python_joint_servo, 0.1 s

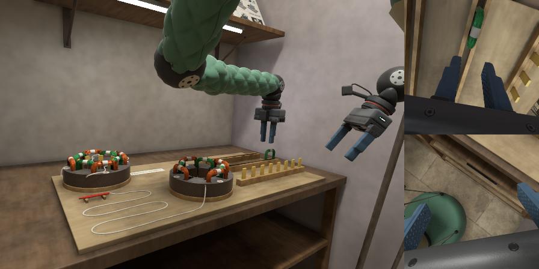R joints -23 22 -3 141 41 -87 -35, 414 -194 995, 27 47 -84, 86 -51 -1, 110. L joints 57 1 -77 73 55 -90 -7, 754 -236 959, 0 0 -100, -96 -26 0, 28. Torso joints 929. Base. Camera -12 406 1115, 89 -42 -15, -42 -91 6
right.servo_j([-0.410, 0.392, -0.058, 2.464, 0.708, -1.510, -0.606])
right.gripper.move(0.110)
left.servo_j([0.993, 0.019, -1.342, 1.268, 0.958, -1.577, -0.125])
left.gripper.move(0.028)
torso.move(0.929)
base.move(0.000, 0.000, 0.000)

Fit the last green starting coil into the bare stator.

right.servo_j([-0.409, 0.391, -0.060, 2.465, 0.706, -1.511, -0.605])
left.servo_j([1.009, -0.038, -1.365, 1.180, 0.963, -1.540, -0.190])
